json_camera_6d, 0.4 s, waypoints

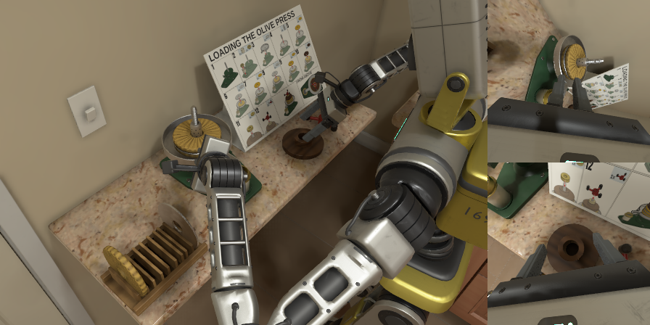R 180 -104 1160, -64 54 55, 1 -71 71, 84. L -95 -12 900, -28 -17 94, 29 -95 -9, 16. Base. Camera 827, -1 -70 -71
{"right": {"position": [0.180, -0.104, 1.160], "rotation": [-0.772, -0.456, -0.443, 0.013, -0.708, 0.706], "gripper": 0.084}, "left": {"position": [-0.095, -0.012, 0.900], "rotation": [-0.915, -0.250, -0.317, 0.290, -0.953, -0.087], "gripper": 0.016}, "base": [0.000, 0.000, 0.000]}

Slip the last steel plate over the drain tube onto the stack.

{"right": {"position": [0.180, -0.104, 1.160], "rotation": [-0.772, -0.456, -0.443, 0.013, -0.708, 0.706], "gripper": 0.084}, "left": {"position": [-0.101, 0.032, 0.864], "rotation": [-0.811, -0.552, -0.191, 0.501, -0.826, 0.258], "gripper": 0.016}, "base": [0.000, 0.000, 0.000]}
